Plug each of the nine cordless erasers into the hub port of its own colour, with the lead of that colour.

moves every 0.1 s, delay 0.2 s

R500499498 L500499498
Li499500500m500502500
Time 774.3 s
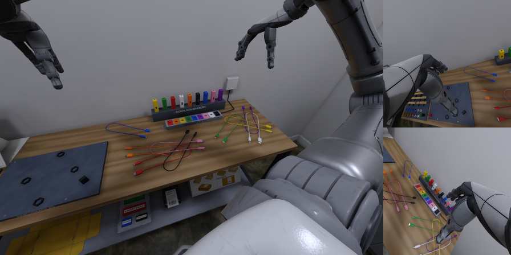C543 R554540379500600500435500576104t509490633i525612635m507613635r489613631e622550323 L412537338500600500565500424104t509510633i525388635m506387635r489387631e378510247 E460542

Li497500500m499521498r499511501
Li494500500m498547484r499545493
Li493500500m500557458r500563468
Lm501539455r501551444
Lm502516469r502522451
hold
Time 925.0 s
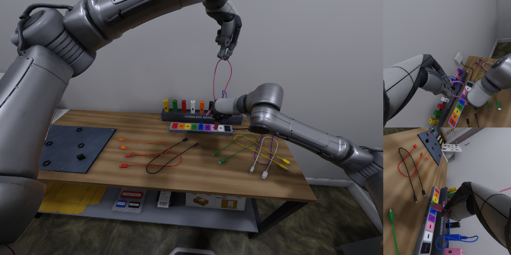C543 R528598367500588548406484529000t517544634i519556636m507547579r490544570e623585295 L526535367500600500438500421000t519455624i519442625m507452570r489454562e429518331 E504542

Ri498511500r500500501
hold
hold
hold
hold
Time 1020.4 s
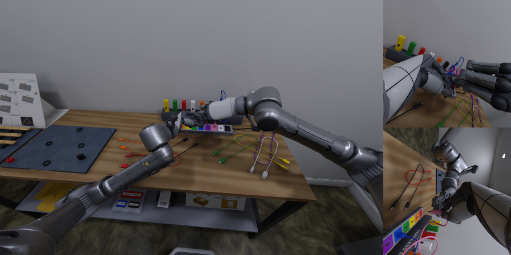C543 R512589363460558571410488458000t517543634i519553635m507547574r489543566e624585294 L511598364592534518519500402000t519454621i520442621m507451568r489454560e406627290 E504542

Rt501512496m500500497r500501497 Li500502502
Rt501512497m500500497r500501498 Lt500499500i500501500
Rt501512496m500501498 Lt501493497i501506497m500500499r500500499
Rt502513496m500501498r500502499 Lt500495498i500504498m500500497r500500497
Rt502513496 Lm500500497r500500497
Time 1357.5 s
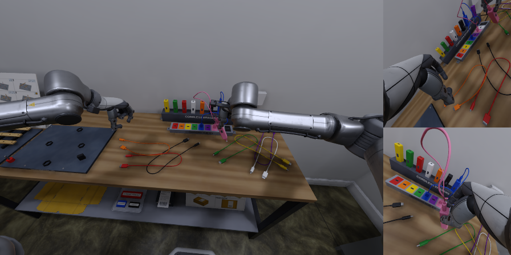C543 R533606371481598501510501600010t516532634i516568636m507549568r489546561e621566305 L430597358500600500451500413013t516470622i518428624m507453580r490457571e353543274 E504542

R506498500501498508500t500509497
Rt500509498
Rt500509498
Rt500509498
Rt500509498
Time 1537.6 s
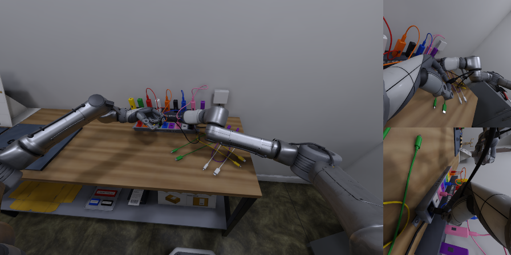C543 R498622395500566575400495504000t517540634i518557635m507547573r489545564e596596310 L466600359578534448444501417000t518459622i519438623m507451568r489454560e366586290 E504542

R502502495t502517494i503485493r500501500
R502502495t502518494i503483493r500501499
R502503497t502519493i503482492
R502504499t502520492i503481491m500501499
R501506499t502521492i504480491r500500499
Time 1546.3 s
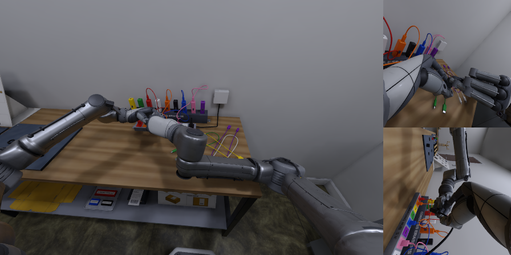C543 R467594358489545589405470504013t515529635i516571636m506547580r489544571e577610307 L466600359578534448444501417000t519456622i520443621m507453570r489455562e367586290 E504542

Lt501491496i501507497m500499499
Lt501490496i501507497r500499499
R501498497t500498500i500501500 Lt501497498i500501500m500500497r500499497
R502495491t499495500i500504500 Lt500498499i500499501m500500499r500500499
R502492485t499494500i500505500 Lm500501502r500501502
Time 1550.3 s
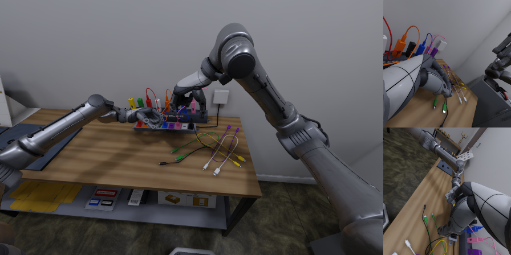C543 R496569343500600500402500522050t511506634i516596635m506547580r489544571e583576322 L466600359578534448444501417000t519455622i520442623m507453573r489455565e366586290 E504542

hold
hold
hold
R491506496505500501500t500502500i500497500
R481514493511500502500t501505500i500494500
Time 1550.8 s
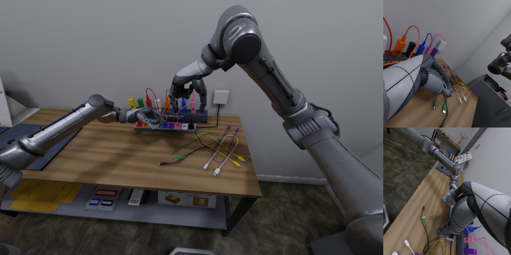C543 R496565343500600500402500522050t511506634i516596635m506547580r489544571e585570323 L466600359578534448444501417000t519455622i520442623m507453573r489455565e366586290 E504542

R473520492516500502500t501508500i500491500
R472521492519500502500t502510500i500490500
R474521492521500503500t501510500i500489500
R477519493521500503500t501509500i500489500
R481517494521500503500t501507500i500489500
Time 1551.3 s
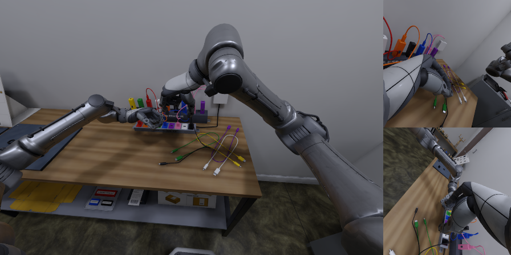C543 R485573341498597523403493521034t513515634i516585636m506547580r489544571e580579322 L466600359578534448444501417000t519455622i520442623m507453573r489455565e366586290 E504542

R483515496521500503500t501507500i500494500
R485515497521500503500t501508500i500495500
R486514497521500503500t500503499i501492498r500500499
R488513498521500503500t500499500i500498500r500499500
R489512500521500503500t500501500r500500501
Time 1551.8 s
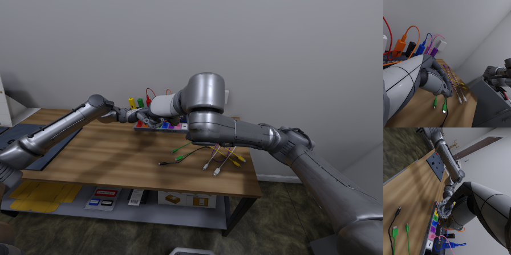C543 R474581341493580559403480516015t515528634i517571635m506547580r489544571e576590319 L466600359578534448444501417000t519455622i520442623m507453573r489455565e367586290 E504542

R491511501521500502500t500504500i500498500r500501500
R493511502520500502500t501514497i501487496m500500498r500501497
R495509502518500502500t500501500i499501500m500500501r500500499
R497506503515500502500r500499501
R499504503511500502500
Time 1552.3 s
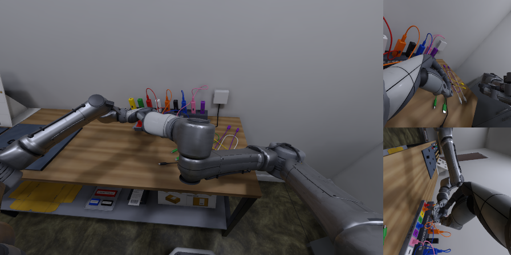C543 R470586343490557581404472508004t516535633i517563633m506547579r489544570e575602313 L466600359578534448444501417000t519455622i520442623m507453573r489455565e367586290 E504542

R500503504507500501500r500500501
R500504508i500501500
R499506513
R499508516
R499508516
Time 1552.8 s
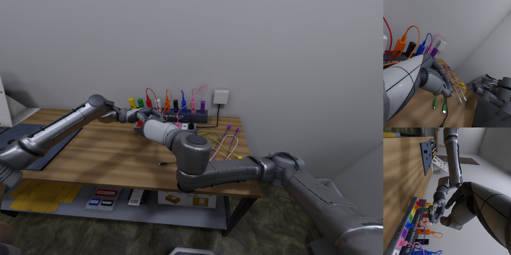C543 R468588346489545589405470504013t515529634i516571635m506547581r489543571e577606310 L466600359578534448444501417000t519455622i520442623m507453573r489455565e367586290 E504542

R500508516501500501500
R500507515
R500504510
R500501503500500500500
hold
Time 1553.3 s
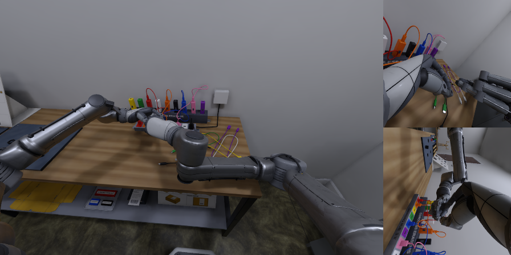C543 R467593355489545589405469504013t515529634i516571635m506547581r489543571e578607309 L466600359578534448444501417000t519455622i520442623m507453573r489455565e366586290 E504542

hold
hold
hold
B496500500
B483501500
B469502500
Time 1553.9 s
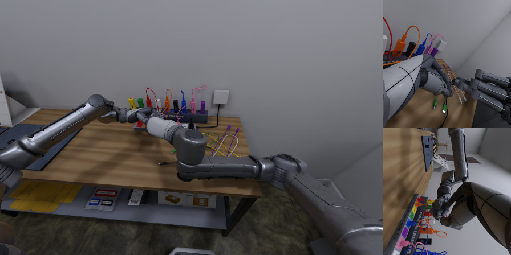C543 R467593355489545589405469504013t515529634i516571635m506547581r489543571e578607308 L466600359578534448444501417000t519455622i520442623m507453573r489455565e366586290 E504542

B461503501
B466503501
B480502501
hold
hold
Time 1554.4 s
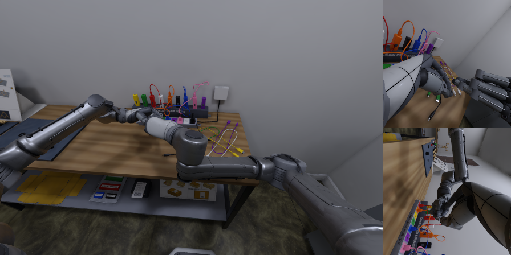C542 R467592356489544589405470504013t515529634i516571635m506547581r489543571e578607312 L466600360578534448444501417000t519455622i520442623m507453573r489455565e367586293 E504542

hold
hold
hold
hold
hold
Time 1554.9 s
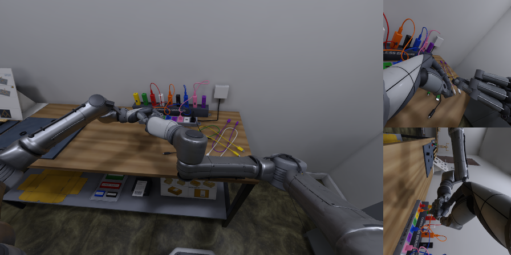C543 R467593355489545589405469504013t515529634i516571635m506547581r489543571e578607309 L466600359578534448444501417000t519455622i520442623m507453573r489455565e366586290 E504542

hold
hold
hold
Lt500498499m500500501
Lt499503499i499497500m500500502r500501502
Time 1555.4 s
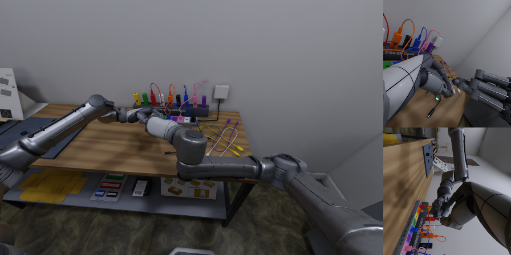C543 R467593355489545589405469504013t515529634i516571635m506547581r489543571e578607309 L466600359578534448444501417000t519455622i520442623m507453573r489455565e367586290 E504542

Lt499509500i499491501m500500506r500501505
Lt498512500i498489501r500501505
R501499499 Li499492500m500501504r500501504
Lm500500502
Li500499500
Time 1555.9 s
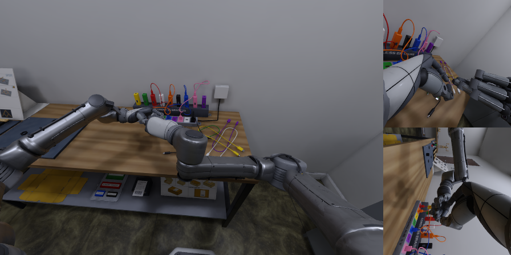C543 R467593355489545589405469504013t515529634i516571635m506547581r489543571e578607309 L466600359578534448444501417008t517467622i518432624m507453579r489457571e367586290 E504542

hold
R506499500500499499500 L498498500
R519499502499497497500 L491496504501499502500
R534498505497495495500 L486494506503496505500
R548499508495492493500 L489494503507493510500
R556499509493489490500 L494497499509491514500
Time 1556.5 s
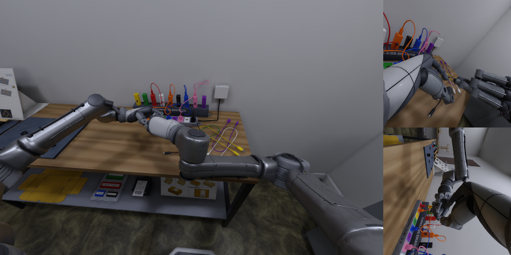C543 R472593356488546588404472502013t515529634i516571635m506547581r489543571e586603309 L464600361578536449445500416010t517468622i518430624m507453580r489457572e365584289 E504542

R559499510493488488500 L497499496509490516500
R560498511492488488500 L498501494508490517500
R559498511492488488500 L500503493507490517500
R556498510492489489500e548417480 L501504493507490517500
R548498509494491492500e532427482 L503505492507490517500
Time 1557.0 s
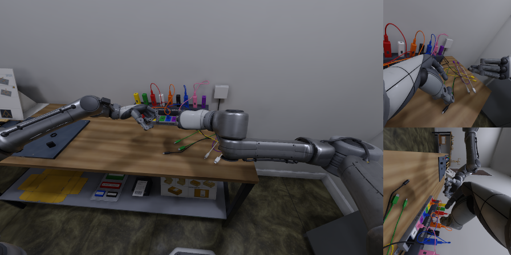C543 R499593361482558579402490485013t515529634i516571635m506547581r489543571e619572304 L460601361572561468459500409010t517468622i518430624m507453580r489457572e357566284 E504542

R538498507495494494500 L504506491506490517500
R527498505497496496500 L505507492505489517500
R518499503498498497500 L505508492505489517500
R509500501 L505510493505489517500
L506511493504490518500
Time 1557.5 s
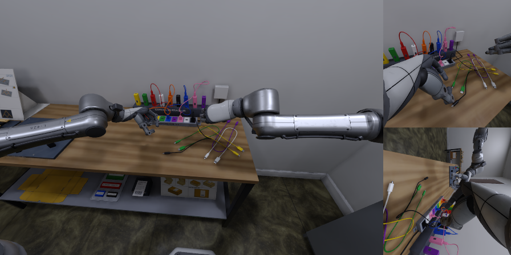C543 R519593365480566572404500473013t515529634i516571635m506547581r489543571e630547296 L461606358552584488478499402010t517468622i518430624m507453580r489457572e357565285 E504542

R500499499 L506513493503490518500
L507514492502490518500
L507517492501490519500
L507518493500490519500
L507522494500490519500
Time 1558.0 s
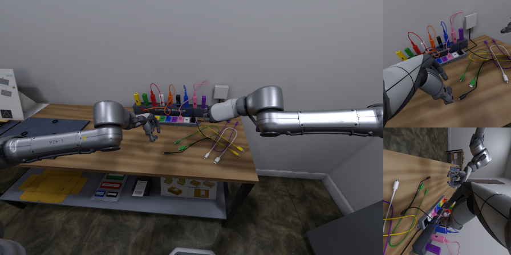C543 R520594365480567572404500473013t515529634i516571635m506547581r489543571e630546296 L462614355525597499496500400010t517468622i518430624m507453580r489457572e366573296 E504542

L506524495499491517500
L504525496499494513500
L502521497499496508500
L500512498
hold
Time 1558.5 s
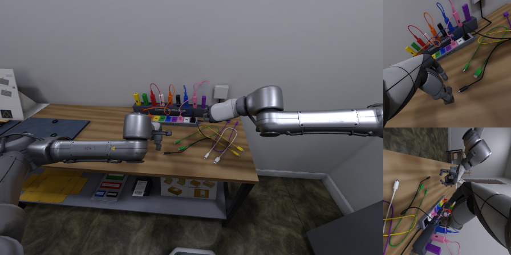C543 R520594365480567572404500473013t515529634i516571635m506547581r489543571e630546296 L464625353501600500510500400010t517468622i518430624m507453580r489457572e378582306 E504542

hold
hold
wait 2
R498500498 L499500500
hold
hold
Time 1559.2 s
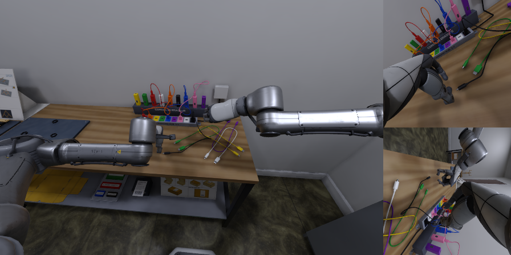C543 R520594365480567572404500473013t515529634i516571635m506547581r489543571e630546296 L463626353500600500510500401010t517468622i518430624m507453580r489457572e379583307 E504542

hold
L506512498500500501500e506506504
L510524497
L509528498
L503524499
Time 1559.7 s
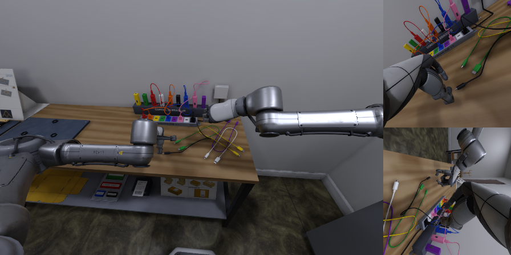C543 R520593365480567572404500473013t515529634i516571635m506547581r489543571e630546297 L465631353500600500510500401010t517468622i518430624m507453580r489457572e381585308 E504542

R500499499 L500517499
L500511498
L500505499
L500503499
hold
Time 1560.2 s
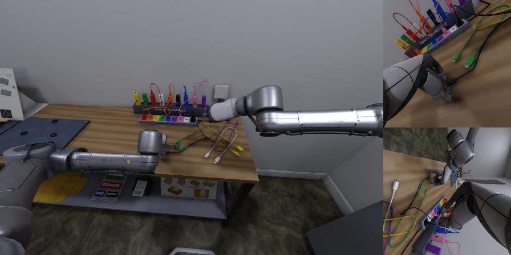C543 R520593365480567572404500473013t515529634i516571635m506547581r489543571e630546296 L466639353500600500510500401010t517468622i518431624m507453580r489457572e382590306 E504542

hold
Lt500498500i500501500
Lt501495500i500504500
hold
Lt501495500i501504500
Lt501495500i501504501
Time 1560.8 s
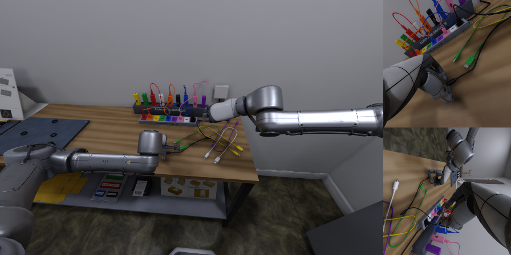C543 R520593365480567572404500473013t515529634i516571635m506547581r489543571e630546296 L466639353500600500510500401005t517464622i518433623m507453580r489457572e382590306 E504542

Lt501495500i500504501
Lt500498500i500504501
Lt500497498i500503498r500500499
Lt500493497i501507496m500500497r500500497
Lt501489496i502510495
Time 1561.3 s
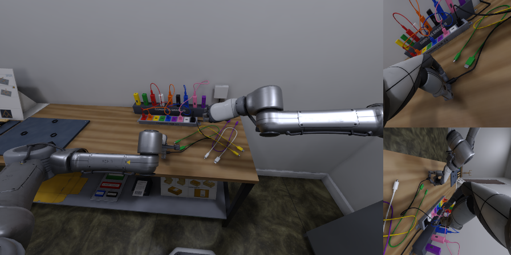C543 R520593365480567572404500473013t515529634i516571635m506547581r489543571e630546296 L466639353500600500510500401000t518460622i519437623m507453580r489457571e382590306 E504542

L500499499t501490496i502509496m500500496r500500497
L500494499t501490496m500500497r500500497
L500488499t500490497i501509496m500500497r500500497
L500478500t500490497m500500497r500500497
L500471501500500499500t500490497m500500497r500499497e498482507
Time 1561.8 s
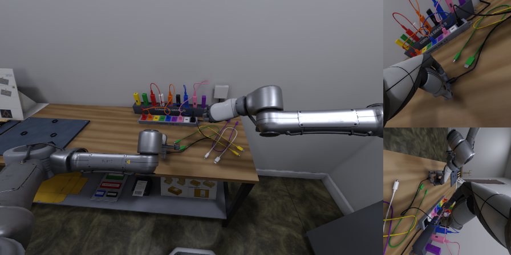C543 R520593365480567572404500473013t515529634i516571635m506547581r489543571e630546296 L466637353500600500510500401000t518459622i519437623m507453575r489457566e382590306 E504542

L499468502500503494500t501490496m500500497r500499497
R499499498 L497471502501505488500t501491496m500500497r500499497
R492498496500500501500 L496475502501507484500t501491496m500500497r500499498
R485496493501501502500 L495478502501508482500t500491496m500499498r500499498
R478495490501503504500 L496481503500508482500t500491497m500499498r500499499
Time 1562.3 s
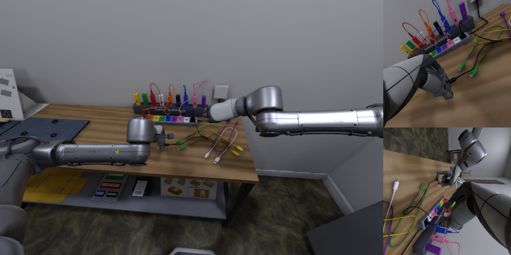C543 R519593364480567572404500473013t515529634i516571635m506547581r489543571e630546297 L466624354513599500504500400000t518459622i519437623m507453570r489455562e374581303 E504542

R474494487502504505500 L496483503499507482500t500491497m500499499r500498499
R472493486502504506500 L496484504499507482500t500491497m500499499
R472493487503504507500 L496485504499507482500t500491496
R472494486503504507500 L496486504499508482500t500491496
R472494486503504507500 L496488505498508482500t500491496e486486483
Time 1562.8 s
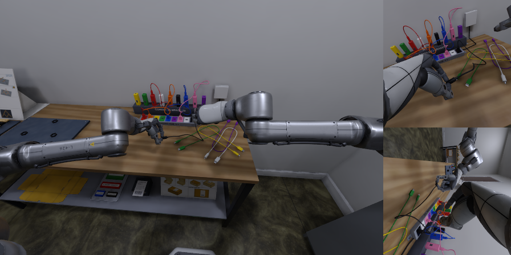C543 R505590358478562575403491480013t515529634i516571635m506547581r489543571e624562302 L466614356545589495489499401000t518459622i519437623m507451568r489453560e363576290 E504542

R472494487503505507500 L497488505497507482500t500491497
R471494487503505507500 L497488506497507482500t500491497
R471494486503504507500 L497489506496507482500t500491497
R472493486503504507500 L497490507496507482500t500491496
R472494486502504507500 L497490507495507483500t500491496
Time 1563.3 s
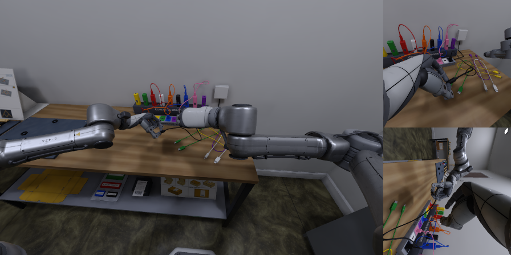C543 R491587353478557579403481486013t515529634i516571635m506547581r489543571e611580308 L465609358567573484477499403000t518459622i519437623m507451568r489453560e357568284 E504542

R472494486502504507500 L496491509495507484500t500491496
R472494486502504506500 L497490509495507484500t500491497
R473494487502504505500 L499490508494507484500t500491497
R477494488502502503500 L500491506494507486500t500491497
R482495490 L500493505496506488500t500491496i502510495
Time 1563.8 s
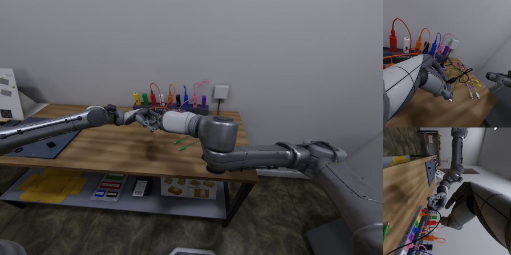C543 R477584347477552582405471493013t515529634i516571635m506547581r489543571e593594312 L464603363582549469465499406000t518459622i519437623m507451568r489453560e359568286 E504542

R487496493 L500495504497504492500t500491496
R491497495 L500496503497502494500t500491496
R496497496 Lt500491497
Lt500491497
Lt500491497
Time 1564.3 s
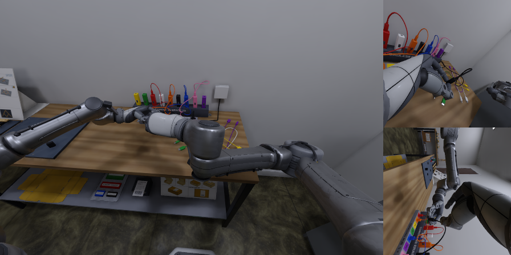C543 R470583343477551583405470493013t515529634i516571635m506547581r489543571e585595314 L463600365586534462460500409000t518459622i519437623m507451568r489453560e362578287 E504542

Lt500491497
Lt500491496
Lt500491496
Lt500491496
R502499499 L502499499t500491497
Lt500491497
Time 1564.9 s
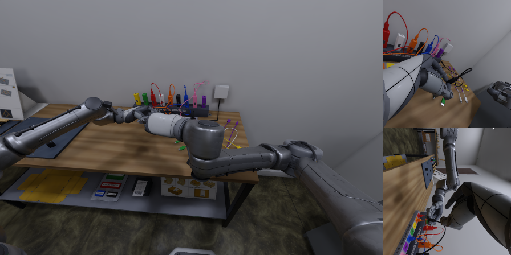C543 R470583343477551583405470493013t515529634i516571635m506547581r489543571e585595314 L463600365586535462460500409000t518459622i519437623m507451568r489453560e362578287 E504542

L502498498500501500500t499491497
Lt499491497
Lt499491496
Lt499490496
R501499499 Lt499490496
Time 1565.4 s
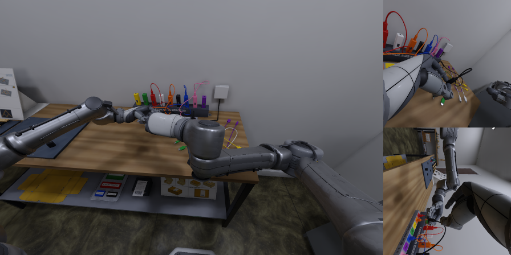C543 R470583343477551583405470493013t515529634i516571635m506547581r489543571e586595314 L464600365585534461459499409000t518459622i519437623m507451568r489453560e362578287 E504542

R500501503 Lt499491497
R498506510 Lt499491497
R496512519 Lt499491497
R494516526 Lt499491496
R493517528 Lt499490496
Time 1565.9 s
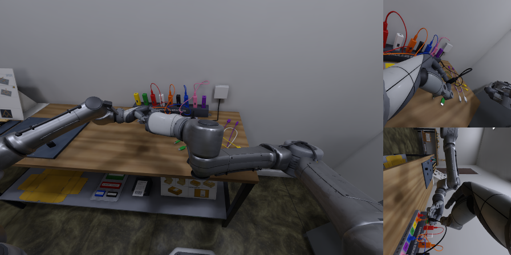C543 R469585346477551583405470493013t515529634i516571635m506547581r489543571e586596313 L464600365585534461459499409000t518459622i519437623m507451568r489453560e362578288 E504542

R494514524e497504499 Lt499490496
R496511518e497501500 Lt499491497
R497508514 L501499499t499491497
R498506510 Lt499491497
R499505507 Lt499490496
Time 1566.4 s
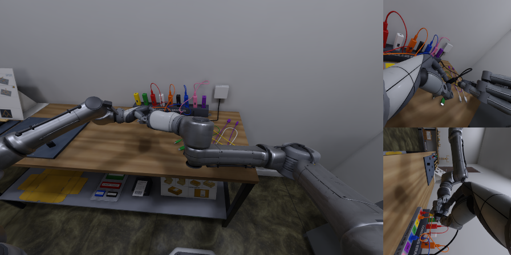C543 R466592359477551583405470493013t515529634i516571635m506547581r489543571e584598313 L464600365585534461459499409000t518459622i519437623m507451568r489453560e362578287 E504542

R499503505 Lt499490496
Lt499491496
Lt499491496
Lt499491497
Lt499491497
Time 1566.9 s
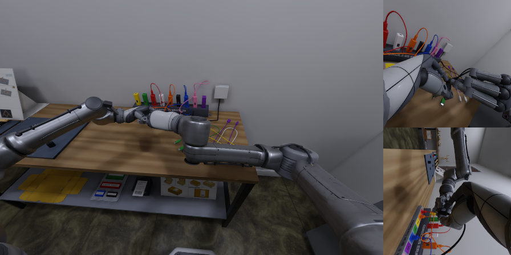C543 R465594362477551583405470493013t515529634i516571635m506547581r489543571e583598313 L464600365585534461459499409000t518459622i519437623m507451568r489453560e362578287 E504542

R502499499501501501500t501503500i500497500 Lt499491497
R502499501503501502500t501505500i500495500 Lt499490496
R501498502504501502500i500495500 Lt499490496
R501498501t500504500i500495500 Lt499491496
Rt501503500i501495500 Lt499491496
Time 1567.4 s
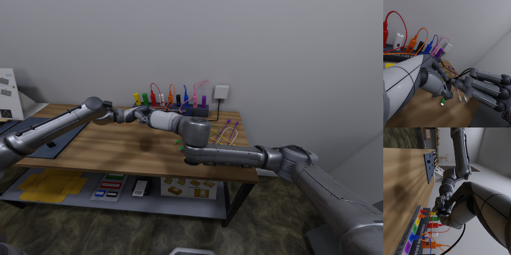C543 R465594363477549584405468493008t516533634i517568636m506547581r489543571e583601311 L464600365585534461459499409000t518459622i519437623m507451568r489453560e362578287 E504542

Rt501503500i501495500 Lt499491497
Rt501503500i501495500 Lt499491497
Rt501504501i500499500 Lt499491497
Rt501506498i501493497m500500499r500500499 Lt499490496
Rt501514495i502484494m500500497r500500497 Lt499490496
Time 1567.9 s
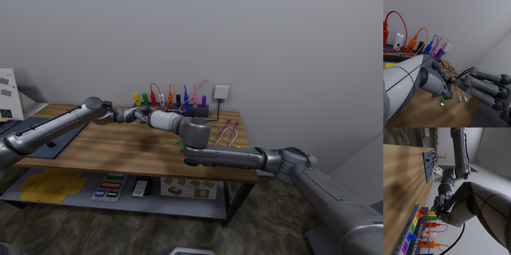C543 R465594363477548585406468493002t516537634i518562636m506547581r489543571e583601311 L464600365585534461459499409000t518459622i519437623m507451568r489453560e362578287 E504542

Rt502521491i504477490m500500496r500500497 Lt499491496
Rt502521492r500500497 Lt499491496
Rt502521492i504478491m500500497r500500497 Lt499491497
Rt501517494i503481493m500500497r500500497 Lt499490497
Rt500510497i502488496m500500497r500500497 Lt499495498i501505498
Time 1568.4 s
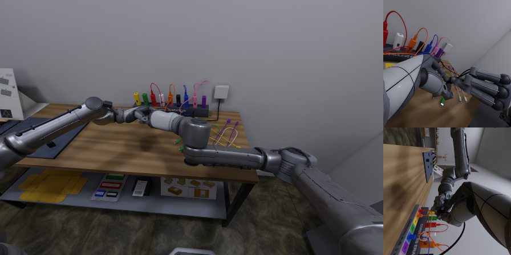C543 R465594363477548585406468493000t517539634i517561635m506547577r489543568e583601311 L464600365585534461459499409000t518459622i519437623m507451568r489453560e362578287 E504542

Rt500509497i502490496m500500497r500501497 Lt500500499i500501500
Rt500509497m500500497r500501497 Lt500501500i500499500
Rt501510497m500500497r500501497
Rt500510497i501490497m500500497 Lt500501500
Rt500510497m500500497r500501498 Li500499500
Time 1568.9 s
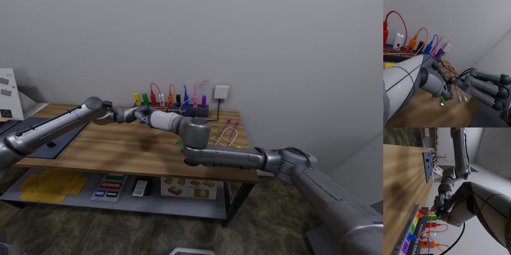C543 R465594363477548585406468493000t516537634i518561635m507547572r489544563e583601311 L464600365585534461459499409001t518461622i519436623m507451568r489453560e362578287 E504542

Rt500510497m500501497 Lt499504499i499495499
Rt501510497r500502499 Lt499509500i499492500m500501505r500502505
Rt501510497 Lm500502508r500503507
Rt501510497 Lm500502508r500503507
Rt500510497 Lm500500506r500501506
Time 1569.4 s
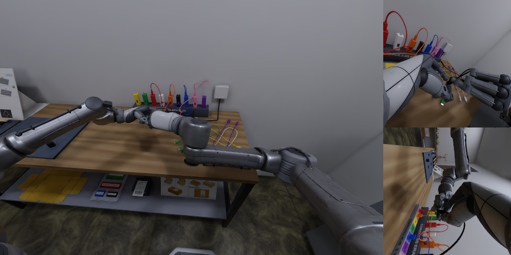C543 R465594363477548585406468493001t516537634i517561636m507548568r489547560e583601311 L464600365585534461459499409012t517469622i518429623m507453572r489455565e362578287 E504542

Rt500510497 Lm500500504
Rt500510497 L495498500m500500503
Rt500510497 L485495503r500500501e498497498
Rt500510497 L472492506e496496495
Rt500510497 L460491507e494497491
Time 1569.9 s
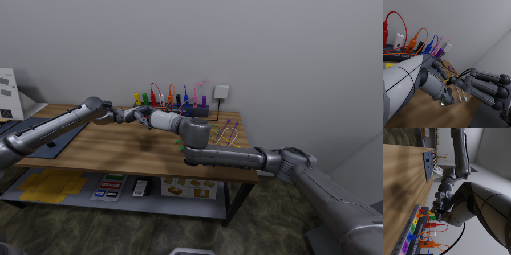C543 R465594363477548585406468493001t516537634i517561636m507548568r489547560e583601311 L462600365585534461459500409014t516470622i518428623m507453579r489456571e362578287 E504542

Rt500510497 L452493506e494498491
Rt500510497 L449494504
Rt500510497 L449494503
Rt500510497 L449495502
Rt500510497 L450496502
